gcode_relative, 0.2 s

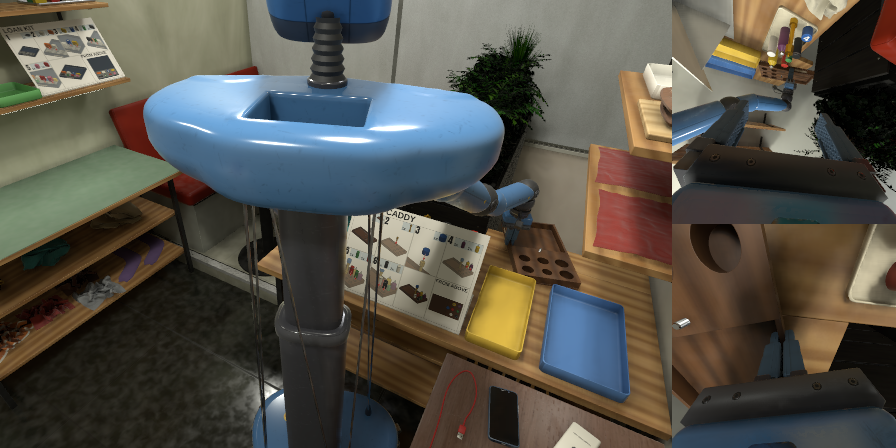R 544 -621 27, 1 0 -100, 5 100 0, 7. L 512 -88 336, -3 -85 -53, 100 -4 0, 94. Base. Camera -763 -139 915, 82 12 -56, 16 -99 2

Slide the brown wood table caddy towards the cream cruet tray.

T1 G91 G1 X6.1 Y6.7 Z0.1 A0.2 B0.0 C-3.4 S0.1
